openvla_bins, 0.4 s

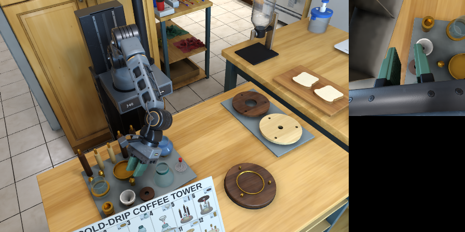R -131 179 918, -43 89 15, -75 -44 50, 24. Base. Camera 1837, -7 -72 -69

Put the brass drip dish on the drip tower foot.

105 138 170 135 176 155 65 128 128 128
